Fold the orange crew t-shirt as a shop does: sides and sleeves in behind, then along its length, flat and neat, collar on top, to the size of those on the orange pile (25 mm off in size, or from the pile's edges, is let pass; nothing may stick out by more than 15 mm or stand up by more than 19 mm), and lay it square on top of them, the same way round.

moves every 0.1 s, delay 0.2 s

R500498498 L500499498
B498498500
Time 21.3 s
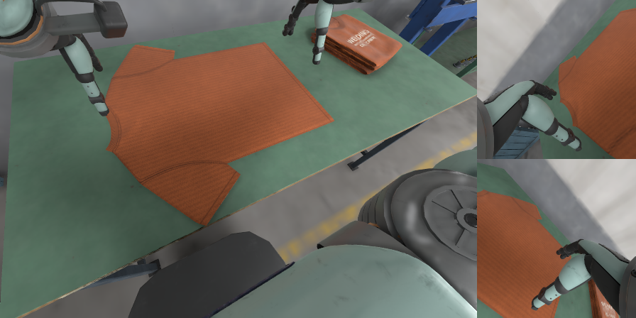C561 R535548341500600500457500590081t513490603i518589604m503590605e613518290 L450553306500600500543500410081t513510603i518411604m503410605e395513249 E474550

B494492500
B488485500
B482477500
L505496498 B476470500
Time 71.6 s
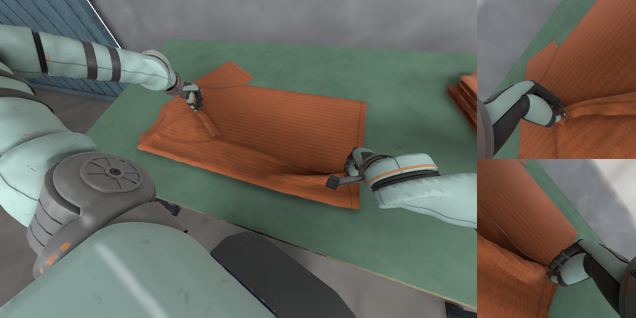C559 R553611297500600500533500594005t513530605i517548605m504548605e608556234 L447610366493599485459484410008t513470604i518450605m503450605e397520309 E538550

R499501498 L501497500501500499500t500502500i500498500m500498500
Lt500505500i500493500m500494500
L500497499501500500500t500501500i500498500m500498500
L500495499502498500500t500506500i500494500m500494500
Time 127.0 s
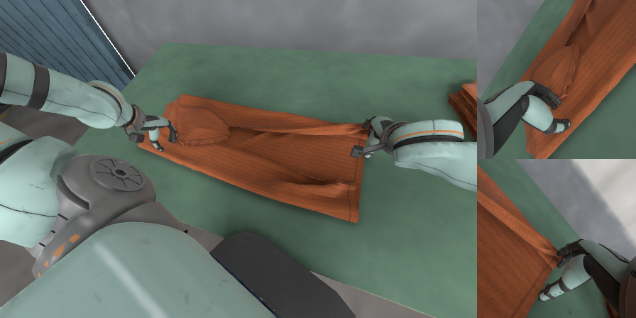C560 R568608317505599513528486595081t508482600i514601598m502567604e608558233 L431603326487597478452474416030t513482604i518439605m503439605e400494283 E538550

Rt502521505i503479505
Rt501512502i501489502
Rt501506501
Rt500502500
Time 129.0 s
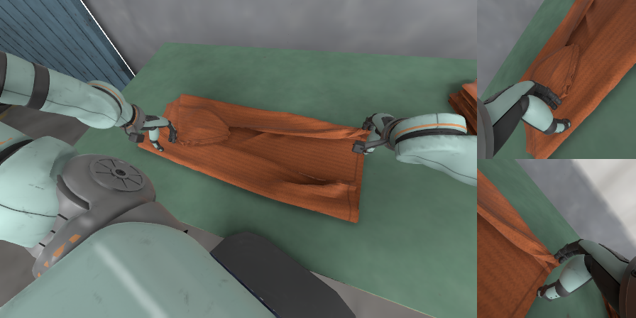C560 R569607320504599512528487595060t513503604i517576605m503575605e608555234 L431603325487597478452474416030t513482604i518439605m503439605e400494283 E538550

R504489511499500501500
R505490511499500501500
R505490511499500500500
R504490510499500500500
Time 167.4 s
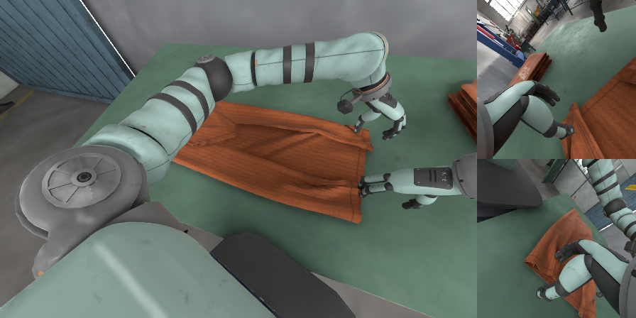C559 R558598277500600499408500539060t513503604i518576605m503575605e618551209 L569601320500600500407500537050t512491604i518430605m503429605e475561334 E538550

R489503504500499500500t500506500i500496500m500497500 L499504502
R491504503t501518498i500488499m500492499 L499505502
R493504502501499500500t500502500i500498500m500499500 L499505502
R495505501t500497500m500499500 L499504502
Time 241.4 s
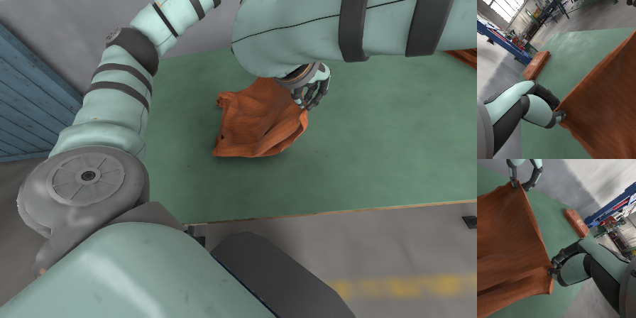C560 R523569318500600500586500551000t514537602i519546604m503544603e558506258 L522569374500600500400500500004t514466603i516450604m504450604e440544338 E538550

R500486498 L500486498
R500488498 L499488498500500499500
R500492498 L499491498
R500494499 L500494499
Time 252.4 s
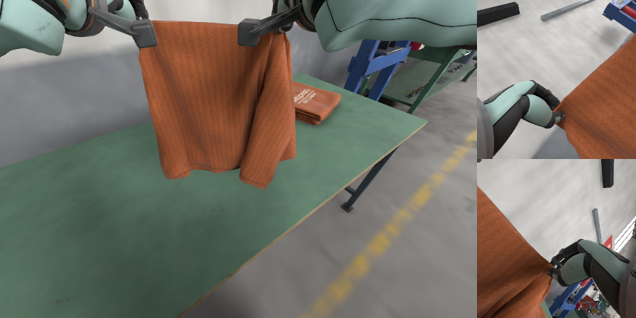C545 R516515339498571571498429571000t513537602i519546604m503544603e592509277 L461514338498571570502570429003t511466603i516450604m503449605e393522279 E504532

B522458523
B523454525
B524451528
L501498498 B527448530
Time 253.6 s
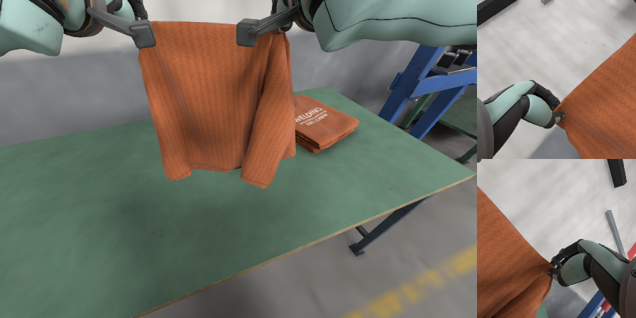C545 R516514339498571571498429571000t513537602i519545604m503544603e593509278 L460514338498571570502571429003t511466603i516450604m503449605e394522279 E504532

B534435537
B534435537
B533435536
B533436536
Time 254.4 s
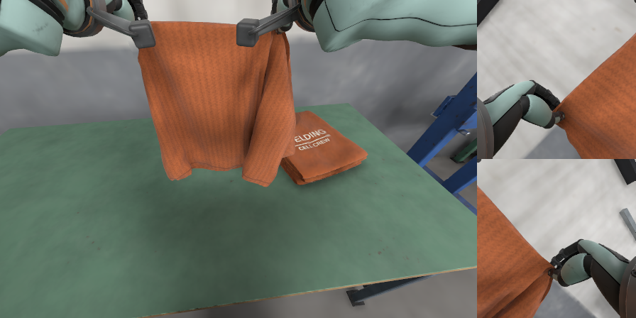C545 R516515339498571571498429571000t513537602i519545604m503544603e592509278 L460514338498571570502571429003t511466603i516450604m503449605e393522279 E504532

B529444531
B527447530
B525450528
B524454526
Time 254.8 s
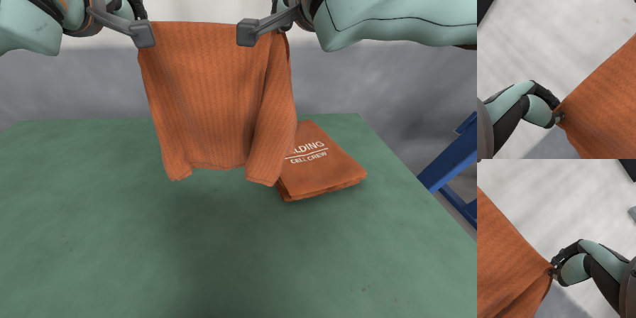C545 R516514339498571571498429571000t513537602i519545604m503544603e592509278 L460514338498571571502571429003t510466603i516450604m503449605e393522279 E504532

B522457525
B520461523
B518464520
B516468517
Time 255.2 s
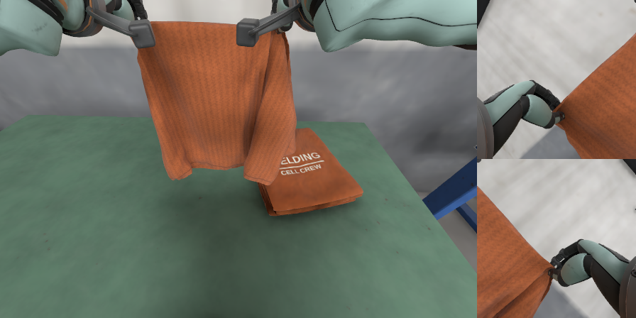C545 R516515339498571571498429571000t513537602i519545604m503544603e591508277 L460514338498571570502570429003t510466603i516451604m503449605e392522278 E504532

B513473515
B511477513
B509481511
B507486508
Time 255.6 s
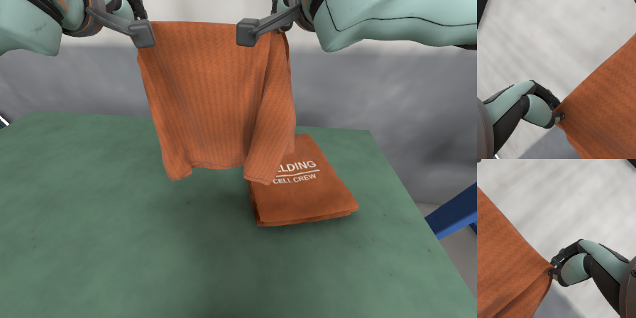C545 R516515339498571571498429571000t513537602i519545604m503544603e591508276 L460514337498571570502570429003t510466603i516451604m503449605e391522278 E504532

B505491505
hold
hold
hold
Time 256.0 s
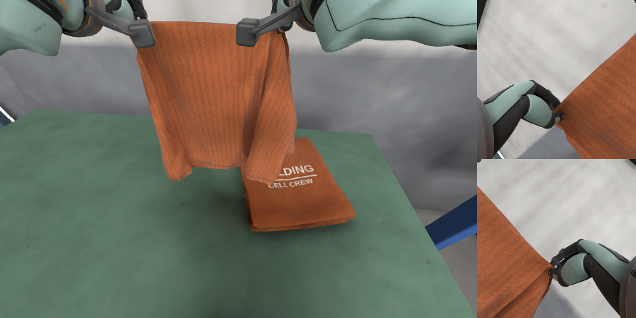C545 R516515339498571571498429571000t513537602i519545604m503544603e590508275 L460514337498571570502570429003t510466603i516451604m503449605e390522278 E504532

hold
hold
hold
hold
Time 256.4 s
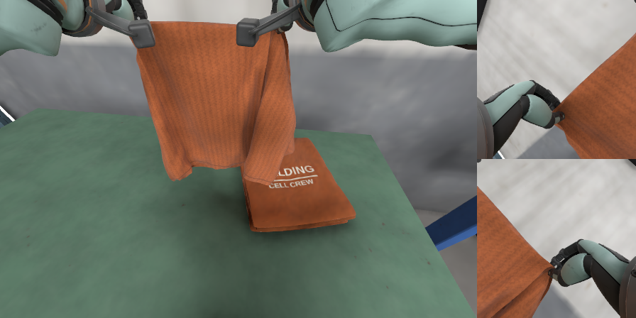C545 R516514339498571571498429571000t513537602i519545604m503544603e591509275 L460514338498571571502571429003t510466603i516451604m503449605e392522279 E504532

hold
hold
hold
hold
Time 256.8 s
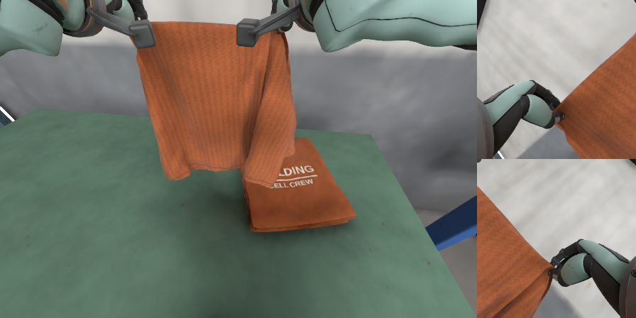C545 R516515339498571571498429571000t513537602i519545604m503544603e590508275 L460514338498571570502570429003t510466603i516451604m503449605e391522279 E504532

hold
hold
hold
hold
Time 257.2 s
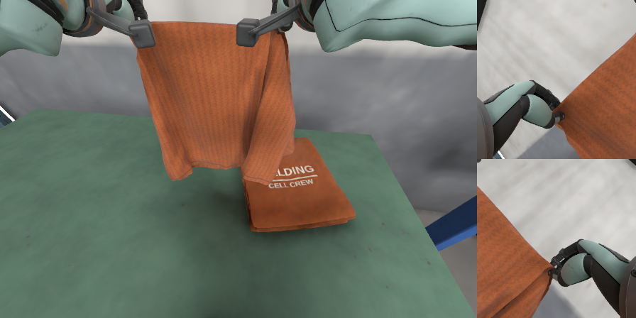C545 R516515339498571571498429571000t513537602i519545604m503544603e590508275 L460514338498571570502570429003t510466603i516451604m503449605e391522279 E504532

hold
hold
hold
hold
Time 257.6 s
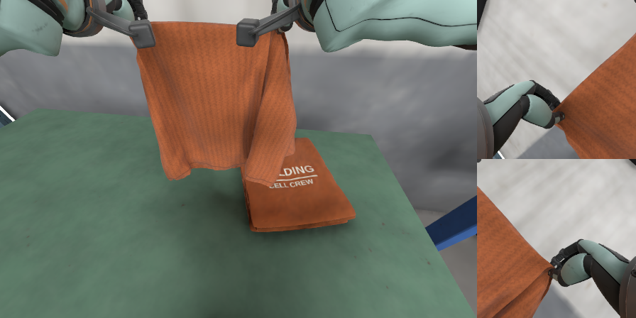C545 R516515339498571571498429571000t513537602i519545604m503544603e590508275 L460514338498571570502570429003t510466603i516451604m503449605e391522279 E504532

hold
hold
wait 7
R501498499498497499500 L501498499497501500500
R501497500495494498500 L501497499495501500500
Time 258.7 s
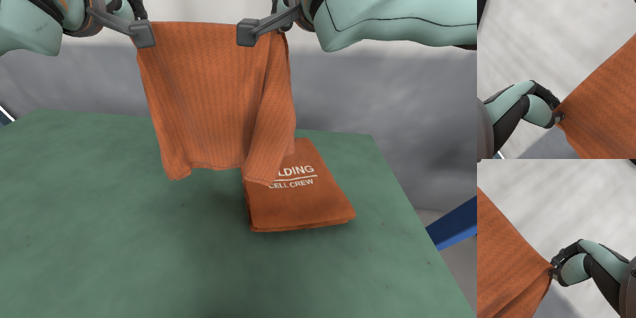C545 R516515339498571571498429571000t513537602i519545604m503544603e590508275 L460514338498571570502570429003t510466603i516451604m503449605e391522279 E504532

R501497501494492498500 L501497500494501500500
R502497501494492498500 L502497500493502501500t505481491
R503497502494492497500 L502496501493502500500
R502496503494492497500 L501496501494501500500
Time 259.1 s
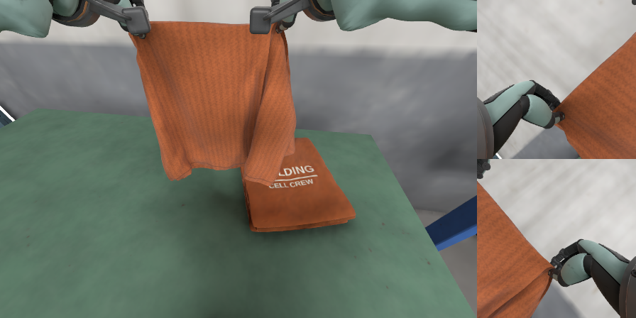C545 R516514340493577564488436576000t512537602i519545604m503544603e593509274 L461514338499577563500563423003t510466603i516451604m503449605e392521279 E504532

R501496504494492498500t503516492 L501497501494501500500
R502496505494493498500 L502496502493502500500
R503496505494493497500 L502495502493502501500
R503496505494492497500 L502496501494502501500
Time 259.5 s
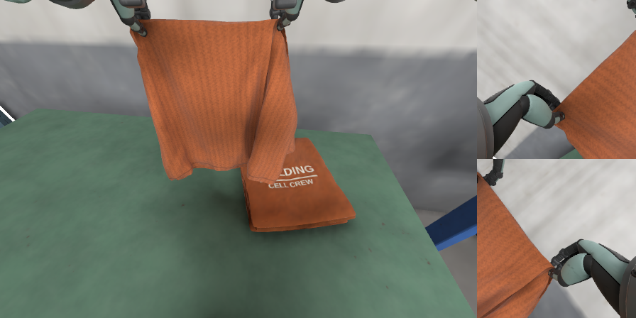C545 R517514342490583555476444579000t512537602i519545604m503544603e594510274 L461513339500583555498555417003t510466603i516451604m503450605e394520280 E504532

R502495505494492498500 L503496501494502500500
R502495506494493498500 L503496502494502500500
R502496506494493498500 L502496503494501500500
R501496505494492498500 L502496503494501500500
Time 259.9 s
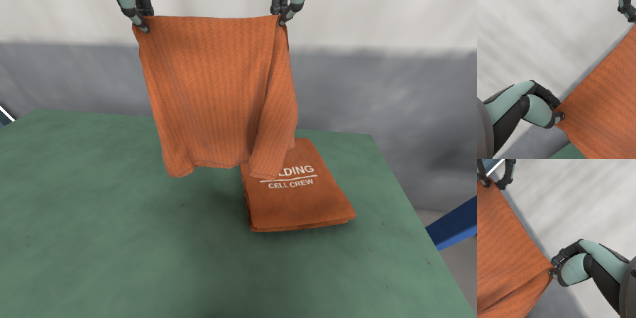C545 R517513345487588546465453581000t512537602i519545604m503545603e594511275 L462512340501588547495547412003t510466603i516451604m503450605e396518281 E504532

R502496505494492497500 L502496502494502500500
R503496506494493497500 L502496502493502500500
R502496505494493498500 L502496502493501501500
R501496504494493498500 L502496502494501501500
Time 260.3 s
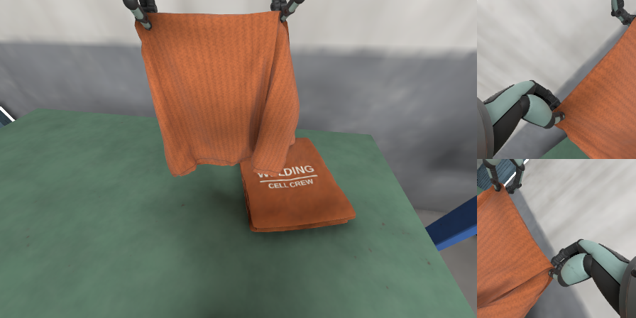C545 R518512347486593535454463580000t512537602i519545604m503545603e591512277 L463512342502593537492537408003t510466603i516451604m503450604e399517282 E504532

R501497504494493497500 L502496501494502500500
R502497504494493497500 L501496501494502500500
R501497503494492498500 L501497501494501500500
R501497502494492498500 L501497501494501500500
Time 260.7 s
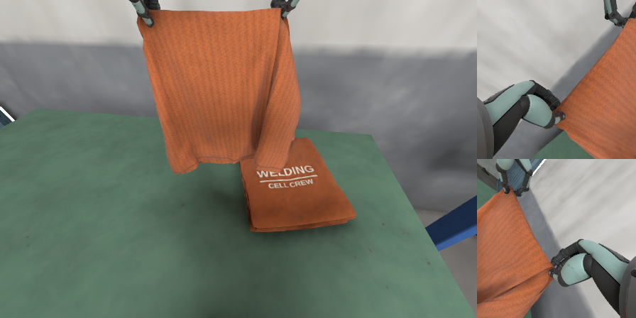C545 R519511350487596524444472578000t512537602i519545604m503545603e586512279 L464511343502596528490528405003t511466603i516451604m503450604e402515284 E504532

R501497501494493497500 L501497500494502501500
R500498500495494497500 L501498499494502501500
R500498499497496499500 L500498499496501500500
hold
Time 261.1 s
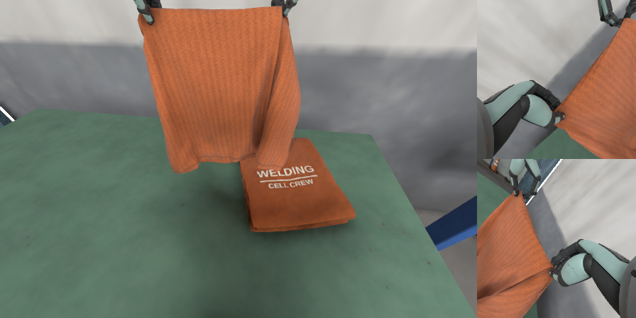C545 R519511351488598514434482573000t512537602i519545604m503545603e581511282 L464511343502598518487518403003t511466603i516451604m503450604e405513285 E504532

R500498498500500500500
R500498498
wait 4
R500498498 L500498498
hold
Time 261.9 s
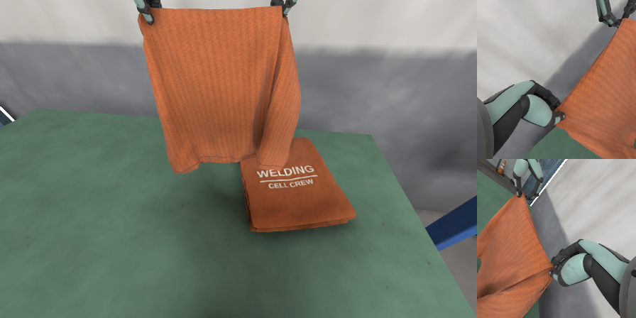C545 R519511351488598513434482573000t512537602i519545604m503545603e580511282 L464511343502598517487517402003t511467603i516451604m503450604e405513285 E504532

hold
R502498500503501502500 L501499500503499500500
R504498501505503503500 L503499501507498500500
R507499504506504504500 L505499504508497500500
R508499506507504505500 L507498506508497500500
R511499509507504504500 L510498509508498500500
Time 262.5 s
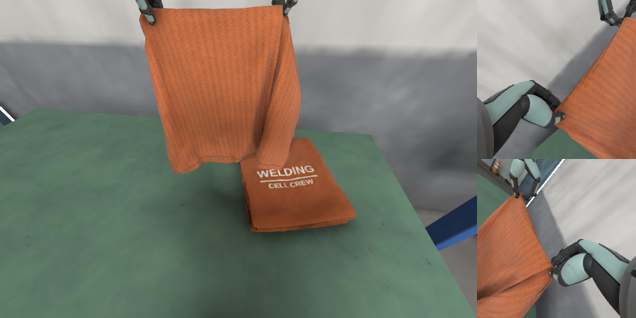C545 R520511352485597519437475574000t512537602i519545604m503545603e584513281 L465511345502597525490525404003t511466603i516451604m503450604e405514285 E504532

R512499512507504504500 L512499512508498500500
R514499514507504504500 L513500514508498500500
R515499516507504505500 L515499516508498499500
R516499518507504505500 L515499518508498499500
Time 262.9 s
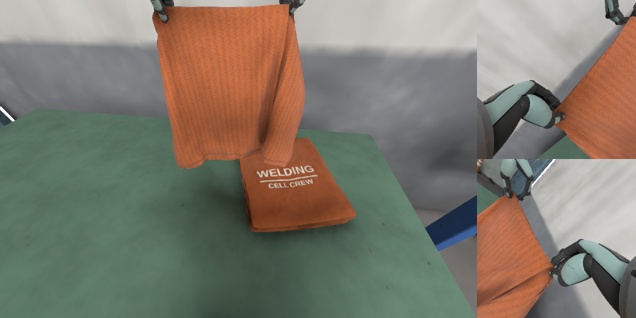C545 R525511358480593531444464574000t512537602i519545604m503545603e588517281 L470511351501593536493536407003t510466603i516451604m503450604e408516288 E504532

R517499519507504504500 L516499519509497500500
R517499520507504504500 L517499520509497500500
R518499521507504504500 L518500520508498500500
R518500521507504504500e501508502 L517500521508498500500
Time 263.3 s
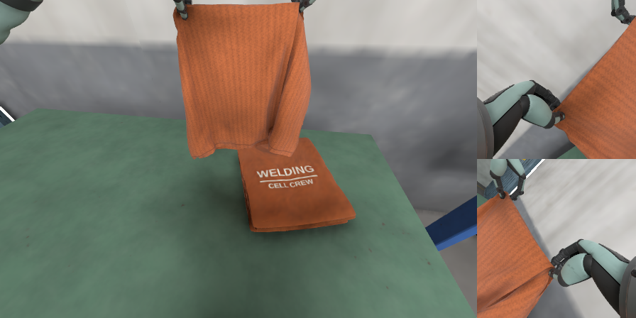C545 R532511368476588541451453573000t512537602i519545604m503545603e590521282 L477511360500588547497547412003t510466603i516451604m503450604e415518292 E504532

R518500521507504505500 L517499522509498499500
R517499521507505505500 L517499521509498499500
R516500522507505504500 L517500521509498500500
R516499521507504504500 L516500521509498500500
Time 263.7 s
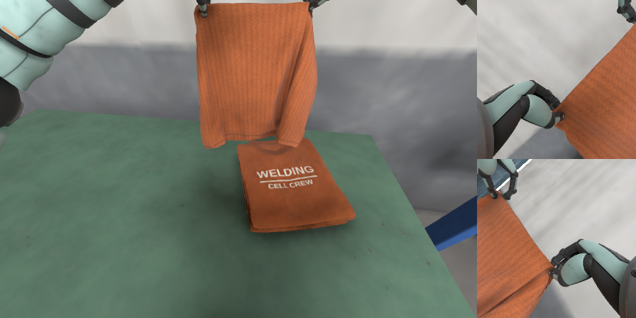C545 R540512378473582551459442571000t512537602i519545604m503545603e591525283 L485511371499582557500557418003t510466603i516451604m503450605e424521296 E504532

R515500520507504504500 L514500520509498500500
R514500519507504504500 L513500519509498499500
R512500517507504504500 L512499517509498499500i501513495
R510500515507504504500 L510500515509497500500
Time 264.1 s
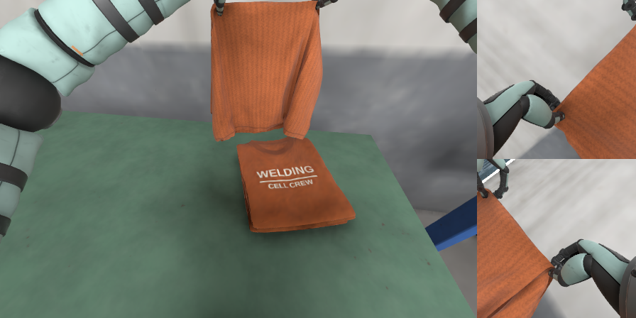C545 R547512390472573562468432566000t512537602i519545604m503545603e588528285 L492512382497573568503568427003t510466603i516451604m503450605e433523299 E504532

R508499514507504504500 L509500514508497500500
R507500513507504504500 L508500513507498500500
R506501512506503503500 L506501513507499500500i498513495m501508497
R505502512506503502500 L506503513506499500500
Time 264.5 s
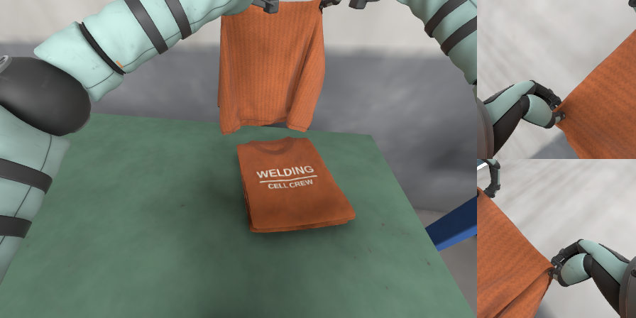C545 R551512396471566569475425561000t512537602i519545604m503544603e586531287 L496512389494566575505575434003t511466603i519451604m503450605e440525300 E504532

R505503513506503501500 L505504513506498500500
R505505512505502501500 L506504513506498501500t504480491
R504506511505502502500 L505505512506498501500i498514494
R504505509506503502500 L504505510506498500500
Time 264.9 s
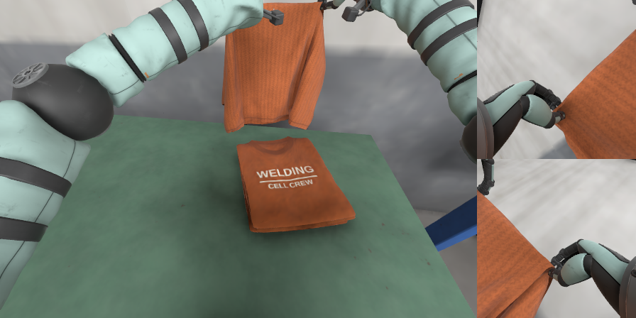C545 R554514403472560575478420556000t512537602i519545604m503544603e579534290 L499514396492560580506580441003t511466603i518451605m504449605e448527300 E504532

R503506506506503502500 L503506508506498500500i499514494
R501507503505503502500 L502506505506498501500
R500506500505503502500 L501506502505499501500
R499505497 L499506499503499500500m500509496
